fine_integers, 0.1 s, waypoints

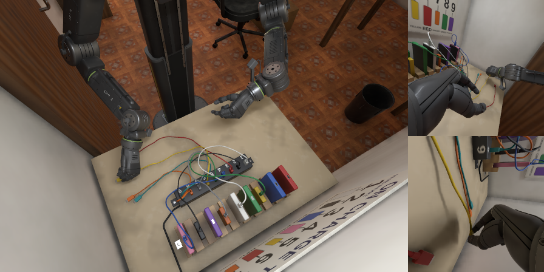R 368 -451 41, -7 -73 -68, 100 -9 0, 1, tips 12 30 105, 13 49 107, 6 38 53, -8 35 47, -18 35 43. L 380 -88 167, -65 -57 -51, -66 75 0, 12, tips 12 -22 104, 13 -57 105, 5 -36 62, -8 -34 55, -18 -33 50. Base. Camera 671 -340 759, -35 25 -90, 57 82 1
36826,-45103,4108,18192,16620,-8008,120,1198,2955,10452,1305,4888,10665,551,3784,5291,-830,3545,4698,-1815,3486,4278,38019,-8813,16716,7559,-19967,4261,1204,1242,-2190,10441,1290,-5700,10542,485,-3607,6213,-817,-3423,5540,-1825,-3313,5020,0,0,0

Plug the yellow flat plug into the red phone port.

36834,-43769,9057,18265,16505,-8025,0,1383,4298,9965,1493,3540,10191,550,3781,5274,-838,3585,4694,-1765,3409,4337,38075,-8810,16670,7561,-19970,4261,1110,1251,-2186,10439,1277,-5697,10538,570,-3529,6161,-816,-3421,5509,-1800,-3306,4941,1,-6,-3
